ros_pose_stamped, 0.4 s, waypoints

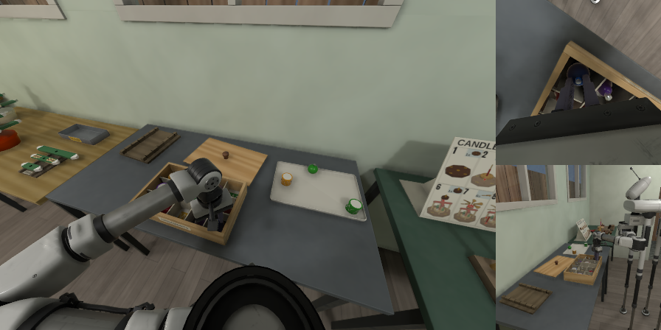R 508 131 67, -1 0 -100, -51 86 1, 17. Base. Camera 252 6 583, 71 5 -70, 8 -100 0
pose: {position: {x: 0.5077, y: 0.1307, z: 0.0670}, orientation: {x: 0.267, y: -0.964, z: -0.003, w: 0.003}}
gripper: {position: 0.0173}
base: {forward: 0.0000, left: 0.0000, turn_left: 0.000}

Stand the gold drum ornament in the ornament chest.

pose: {position: {x: 0.5072, y: 0.1305, z: 0.0899}, orientation: {x: 0.267, y: -0.964, z: -0.004, w: 0.005}}
base: {forward: 0.0000, left: -0.0001, turn_left: 0.000}
